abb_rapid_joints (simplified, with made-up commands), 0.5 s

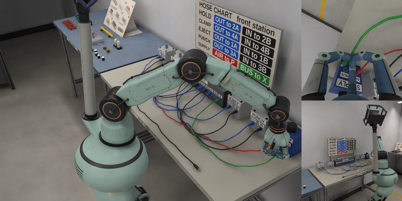R joints 45 48 69 13 54 -140, 472 -443 63, 15 0 -99, 3 100 1, 0, tips 0 -10 134, 7 4 132, -3 4 133. Torso joints 291. Base. Camera -381 -1052 1004, 37 74 -56, 87 -48 -7
MoveAbsJ [44.8,47.5,68.6,13.3,53.8,-140.1], v10, fine, tool0;
g_MoveTo 0.0;
Set_thumb [0.0,-10.2,133.5];
Set_index [7.0,3.7,132.2];
Set_middle [-3.3,4.1,133.0];
Set_torso [291.3];
Set_base [0.0,0.0,0.0];

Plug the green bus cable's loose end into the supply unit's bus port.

MoveAbsJ [42.1,49.9,66.8,13.6,53.5,-145.3], v80, fine, tool0;
g_MoveTo 0.5;
Set_thumb [0.0,2.1,124.2];
Set_index [-7.1,-4.4,119.9];
Set_middle [11.7,-6.8,118.5];
